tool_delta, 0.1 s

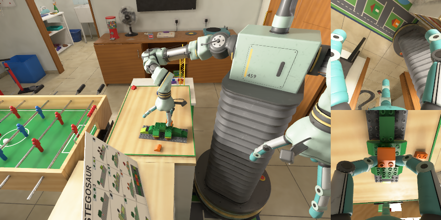R -24 598 666, 0 100 0, -65 0 -76, 92, tips 0 -24 147, 22 13 147, -98 57 126. L 271 368 221, 0 100 0, -84 0 54, 142, tips 0 82 147, 71 -41 147, -71 -41 147. Base. Camera 708, -3 62 78, 100 5 0

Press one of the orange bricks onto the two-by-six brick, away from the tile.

R501500501500499500485t500506498i494492497m500500500 L500500500 B500500500
